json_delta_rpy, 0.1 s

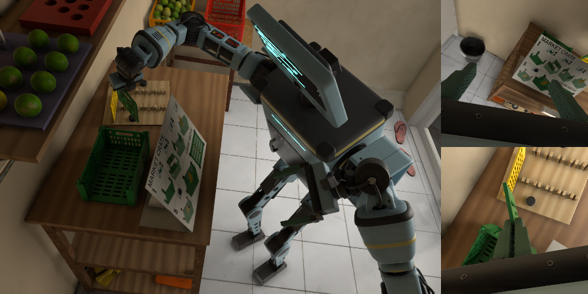R 502 -522 259, 5 -44 -90, -99 -11 0, 4. L 366 209 444, 66 -45 -61, -42 -89 20, 110. Base. Camera 776 458 1145, -40 -50 -77, -85 52 10

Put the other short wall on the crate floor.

{"right": {"position": {"x": 15.5, "y": 19.7, "z": -1.4}, "rotation": {"roll": -0.2, "pitch": -0.1, "yaw": 3.4}, "grip": 0.00}}
